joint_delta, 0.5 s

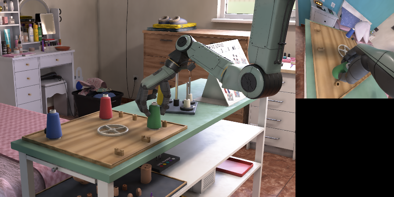R joints 22 -1 109 33 -90 -61, 495 -35 77, 0 0 -100, 71 70 0, 35, tips 20 27 149, 31 81 150, 8 82 150, -13 48 75. Torso joints 752. Base. Camera -245 1083 464, 55 -80 -25, -82 -57 1

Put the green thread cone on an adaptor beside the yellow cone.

R501507526501472517485t501513497i499492498m500494498r500501494 B500500500
